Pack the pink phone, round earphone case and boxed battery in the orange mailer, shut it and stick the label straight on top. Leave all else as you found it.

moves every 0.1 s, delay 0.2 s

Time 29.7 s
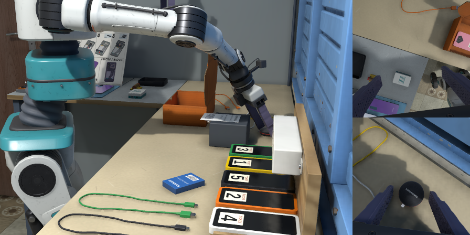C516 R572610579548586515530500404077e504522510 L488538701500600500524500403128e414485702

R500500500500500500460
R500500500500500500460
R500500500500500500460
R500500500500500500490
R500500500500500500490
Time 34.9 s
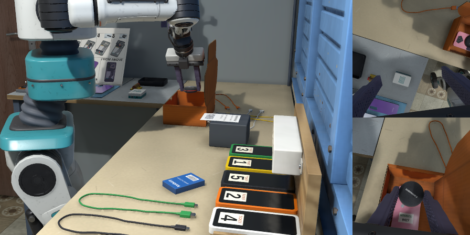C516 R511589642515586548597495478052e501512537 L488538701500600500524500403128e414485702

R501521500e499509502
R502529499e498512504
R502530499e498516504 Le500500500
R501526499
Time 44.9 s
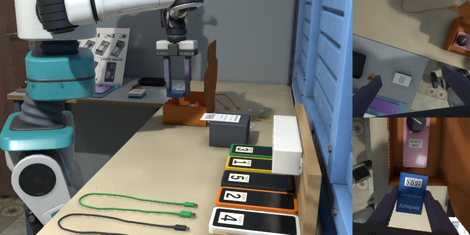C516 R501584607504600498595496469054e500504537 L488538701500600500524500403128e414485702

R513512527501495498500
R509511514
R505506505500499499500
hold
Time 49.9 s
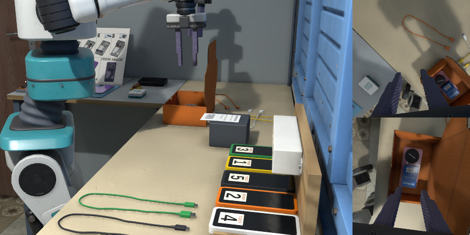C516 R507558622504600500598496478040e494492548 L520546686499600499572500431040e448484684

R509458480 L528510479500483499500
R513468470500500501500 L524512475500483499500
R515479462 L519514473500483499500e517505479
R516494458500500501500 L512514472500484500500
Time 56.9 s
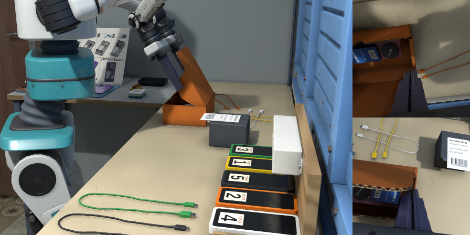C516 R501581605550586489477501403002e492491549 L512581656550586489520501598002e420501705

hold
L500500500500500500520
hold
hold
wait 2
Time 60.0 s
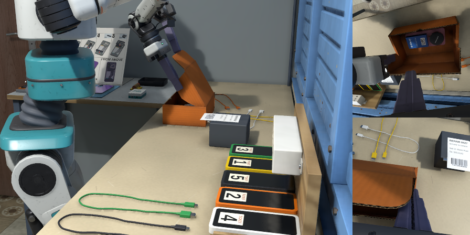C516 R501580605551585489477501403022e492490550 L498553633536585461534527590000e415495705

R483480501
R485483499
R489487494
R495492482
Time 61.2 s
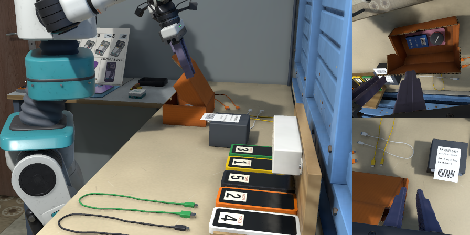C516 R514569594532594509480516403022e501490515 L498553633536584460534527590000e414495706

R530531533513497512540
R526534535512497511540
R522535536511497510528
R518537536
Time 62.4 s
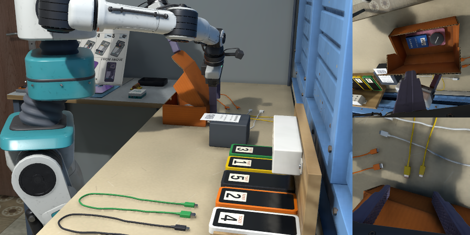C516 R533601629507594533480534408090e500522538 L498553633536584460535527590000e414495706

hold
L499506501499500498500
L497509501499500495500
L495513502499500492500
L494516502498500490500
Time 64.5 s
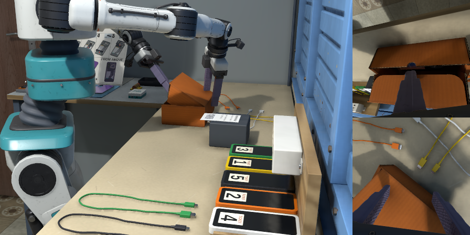C516 R528594629493593535521535409090e500522539 L493591634555571456541523588000e404514709

R498512498498499500500
R498513498 L502500501
R498514498
R498515498
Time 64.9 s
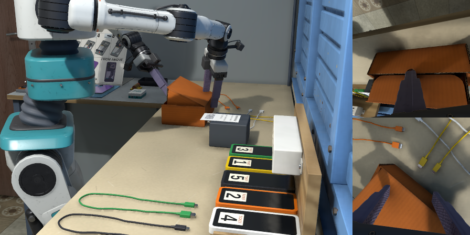C516 R528595630492593536521537410091e500523539 L492594634555571456541523588000e404515709

hold
hold
R499516498
hold
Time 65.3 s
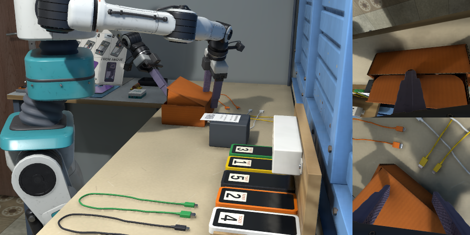C516 R528595630492592537521538410091e500523538 L492594634555571456541523588000e404515709

R499517498
R499518498
R499518497
hold
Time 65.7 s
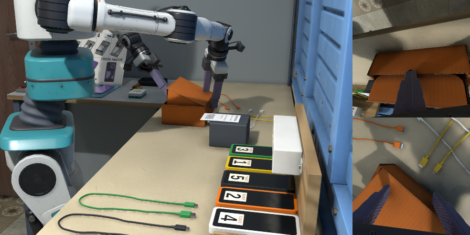C516 R528596630491592538522539410091e500524538 L492594634555571456541523588000e404515709

hold
hold
R499517497 L500497502
L496497502
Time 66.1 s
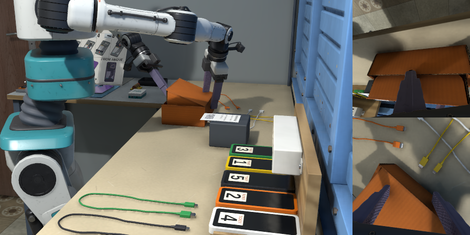C516 R528596630491592538522539411091e500524538 L492594634555571456541523588000e404515709

R499517497 L492495503
R500518497 L489491504
R501513497 L488486506
R502510497 L490480508500500500532
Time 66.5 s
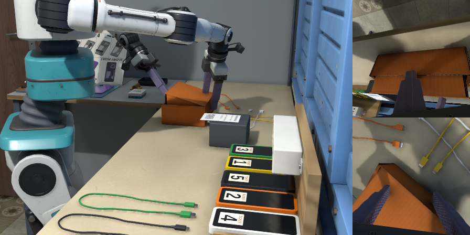C516 R527598630491593537522538410091e499525539 L489593635555571456541523588000e398515709

R502511497 L496477514
L503476522
R501511497 L508474531
R502510497 L511473535
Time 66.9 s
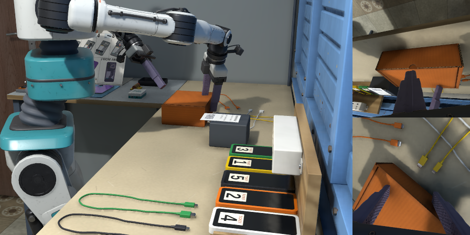C516 R527599630491593536522537410091e499525539 L486584640556571456541523588000e387514708

R503506497 L509477530
R504499496 L507484522
R505487494 L505492512
R503474493 L502497503
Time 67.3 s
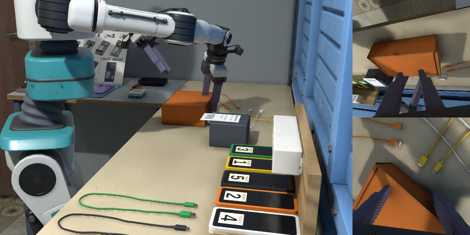C516 R527599630491593536523537410091e499524540 L489573653555571456541523588032e381515707

R498462489
R495459485
R494465485
R495474489
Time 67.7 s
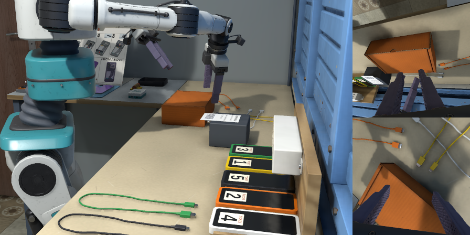C516 R528586626493594534522534409090e502516533 L490571655555571456541523588032e381515707

R497487494
hold
R500500500
hold
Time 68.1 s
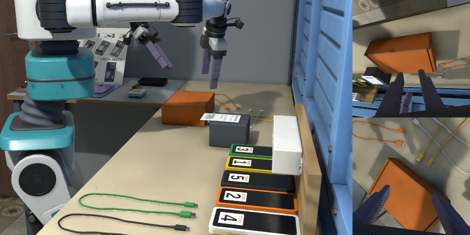C516 R526577622493594534522534409090e503512529 L490571655555571456541523588032e381515707

B499500500
B492500498
B480500495
B465500492
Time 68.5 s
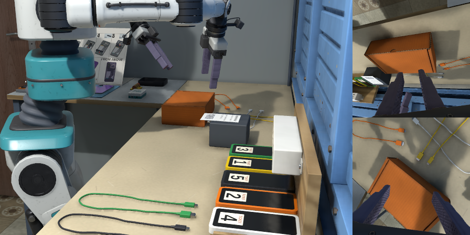C516 R526577622492594533522534409090e501512529 L490571655555571456541523588032e380515707

B453500489
B445501487
B442501487
B442501487
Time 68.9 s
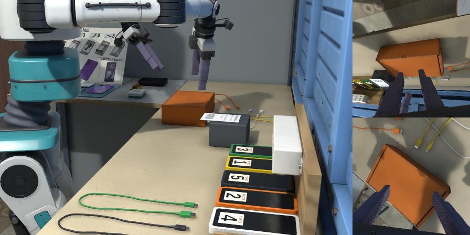C516 R508577613493594534519534408090e482512522 L473571647554571454544523587032e366515704

B446501487
B454500489
B465500492
B478500495
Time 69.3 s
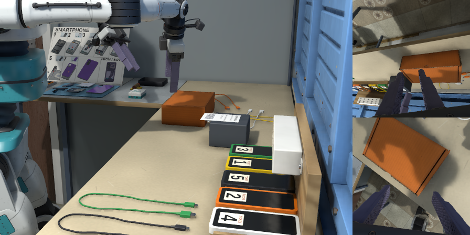C516 R486576604495594534515534407090e456512513 L452571640552571452547523585032e348515700

hold
hold
hold
hold
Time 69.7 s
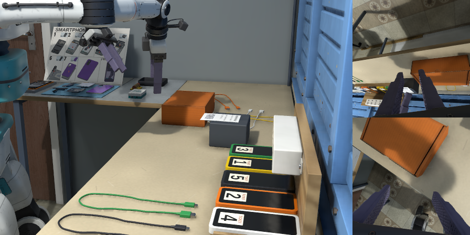C516 R480576601495594534514534407090e450512511 L447571638552571452548523585032e344515699

hold
hold
hold
R499494497 L506498494497500499500
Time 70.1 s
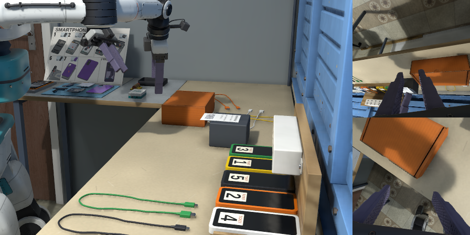C516 R481576602495594534514534407090e451512512 L448571638552571452548523585032e344515699

R497486492 L513494487494499499500
R496476486 L524491478490498498500
R494468480 L532487471487497497500
R492465475 L536486467484496498500
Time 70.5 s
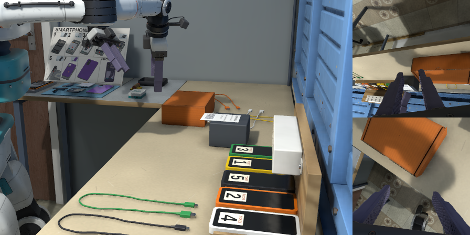C516 R480571598495594534514534407090e451509507 L454569632554565446547530583032e350513699

R490466471 L538485465483495498500
R489469467 L539487465483494498500
R488473464500500501490 L538488466483493498500
R487476462 L536490468483493499500
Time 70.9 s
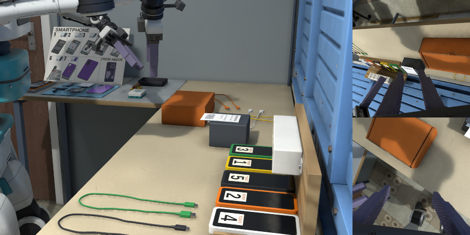C516 R476557588496594534514534407090e450502494 L468564619558551437543546577032e368512698

R487479460 L535491470483492500500
R487480460 L534494471484491501500
R486481459 L533496472484490502500
R486482460 L531499474484489502500
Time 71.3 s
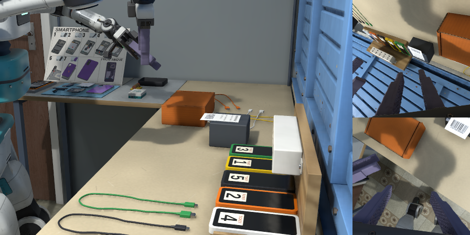C516 R471547571496594535514535407080e445498477 L484560605565535433535565568032e384515693

R488484464 L529501476485489503500
R491489473 L527505478486489504500e530511480
R494493482 L526507479487488504500e528515478
R497496491 L524510480487488505500e527515476
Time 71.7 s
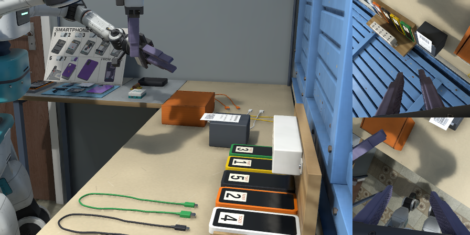C516 R465539554496594535514535407080e439497464 L497560593574522437522581555032e399520685

L521513480487488506500e526512475
L517517481488488507500e524513474
L515519482489487507500
L512521482490487508500
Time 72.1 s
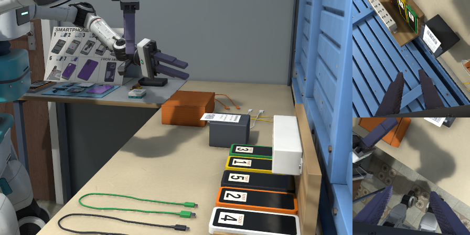C516 R464538551495594534514535407080e438497462 L507565584583518447506591540032e410526674

L509523482491487509500
L505525482491487510500
L502527483492487510500
L499528484493488510500
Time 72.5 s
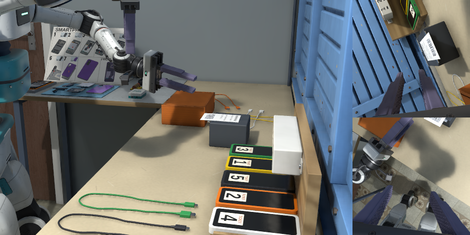C516 R464538551495594534514535407080e438497463 L512574576590522461488596525032e418533662

L496527485494489510500
L496521488496491508500e507509477
L497513492497494505500e505504485
L498506496
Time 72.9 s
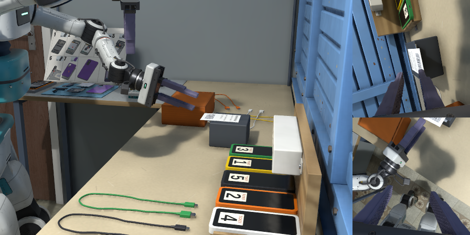C516 R464538551495594534514534407080e438497463 L512586569591532474470595511032e422539650

L499502499
hold
hold
hold
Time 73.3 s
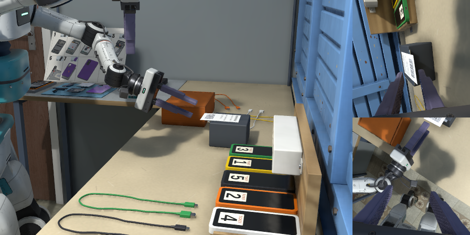C516 R464538551495594534514535407080e438497463 L511589568591534477467594509032e422540649

hold
L501499501
hold
L501500500
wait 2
L503501499
L508503498
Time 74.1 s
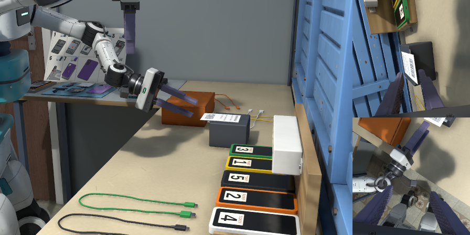C516 R464538551495594534514535407080e438497463 L511588568591534477467594509032e422540649

L512505497
L515506496
L516506496
L514505496
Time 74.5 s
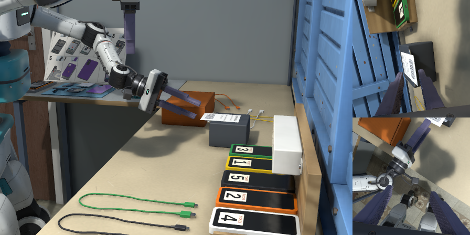C516 R464538551495594534514535407080e438497463 L515590567591534477467594509032e423541645

L510504497
L507503498
hold
hold
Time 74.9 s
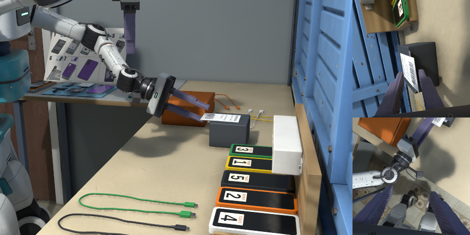C516 R464538551495594534514535407080e438497463 L521592565591534477467594509032e424542641

L499500500500500500468
L500500500
hold
hold
hold
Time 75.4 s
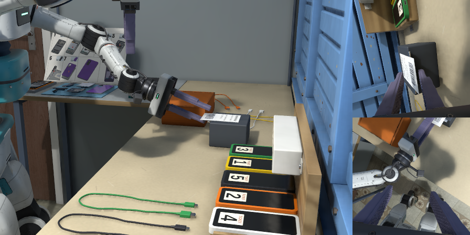C516 R464538551495594534514535407080e438497463 L522592565591534477467594508032e424542641

hold
hold
hold
L499497500
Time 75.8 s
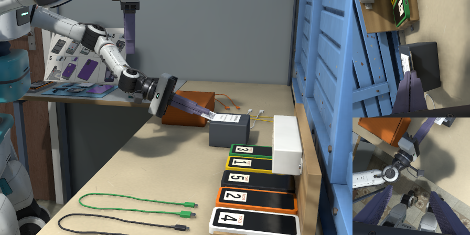C516 R464538551495594534514535407080e438497463 L522592565591533477468594508000e424542641

L499490500
L499478500
L499469501e505478508
L499466505e504475512
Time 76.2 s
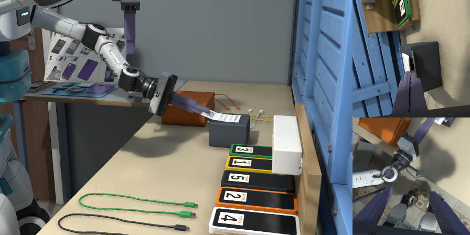C516 R464538551495594534514535407080e438497463 L521589565591534477467594508000e424539643

L498468509
L496475519
L493483529
L491492539
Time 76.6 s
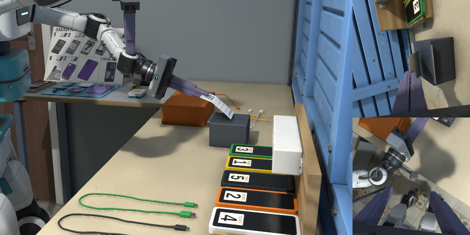C516 R464538551495594534514535407080e438497463 L521575568591534477467594509000e425530650

L489498546e481494538
L488500549e477493539
L487500550500499500500e473494539
L487502550e471495536
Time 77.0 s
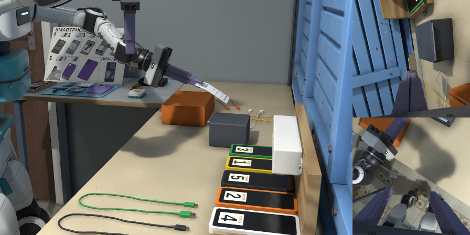C516 R464538551495594534514535407080e438497462 L516572587591534477467594509000e416527666

L487502550e468494535
L488501551
L488502550
L488506546
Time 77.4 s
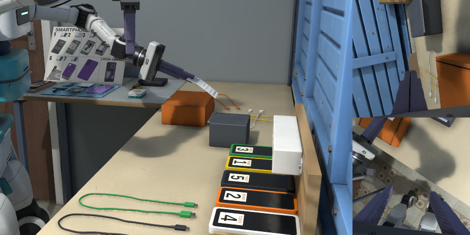C516 R464538551495594534514535407080e438497462 L510572609591534478467594508000e402524682

L490509541
L493510529
L496510517
L499506507
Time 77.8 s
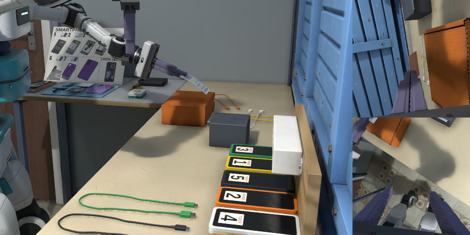C516 R464538551495594534514535407080e438497462 L505576629591534478467594508000e390525690

L500502502500499500500
hold
hold
hold
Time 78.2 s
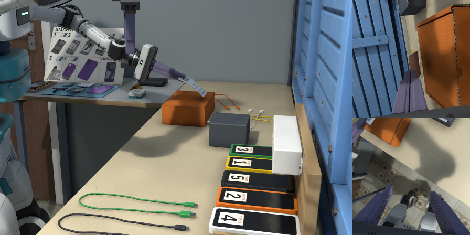C516 R464538551495594534514535407080e438497463 L504577631591534478467594508000e389526690

hold
L500503500
L500506500
L499510501
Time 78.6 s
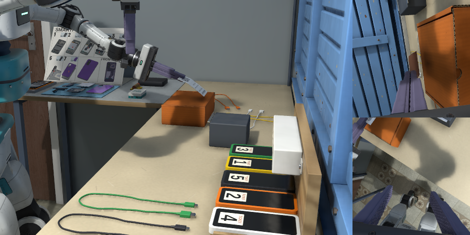C516 R464538551495594534514535407080e438497463 L504577631591534478467594508000e389527690

L497513501
L495515501
L495515501e498507499
L495515502
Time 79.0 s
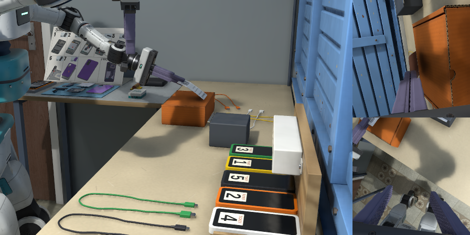C516 R464538551495594534514535407080e438497463 L504582631591534478467594508000e388530690

L495514501
L496511501
L498506500500500500513
L499503500
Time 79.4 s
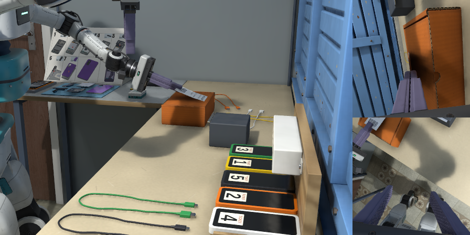C516 R464538551495594534514535407080e438497462 L501589632591534478467594508000e387533689

hold
hold
hold
hold
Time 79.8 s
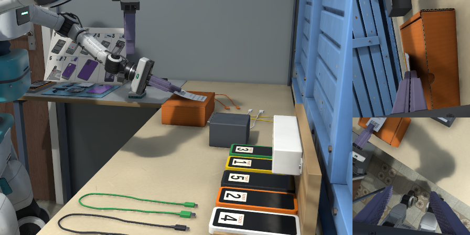C516 R464538551495594534514535407080e438497462 L501590632591534478467594508010e387534689

hold
hold
L495500501500500502500
L489500503501500504500
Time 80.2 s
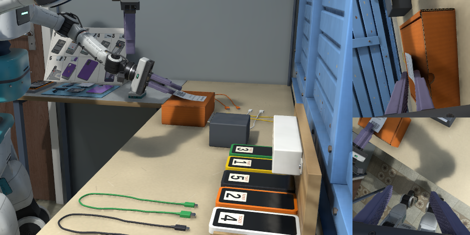C516 R464538551495594534514535407080e438497462 L501590632591534478467594508013e387534689

L482499504502500507500
L480498505502500509487
L489496503502500510500
L501496499502500510500
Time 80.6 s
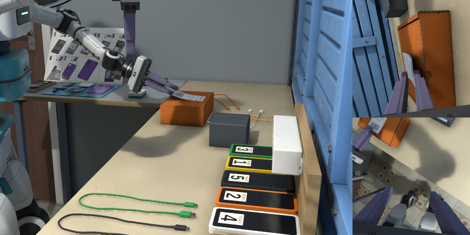C516 R464538551495594534514535407080e438497462 L495589633588542479459591510013e384527692

L513500496503500511500
L520506495503500510500
L520506495502500508500
L514507497501500506500
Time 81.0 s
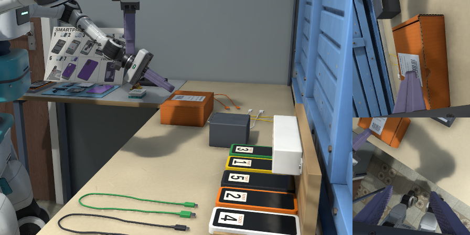C516 R464538551495594534514535407080e438497463 L497589633581555481446583513000e393517689

L507511498501500503500
L502515499
L500511501
hold
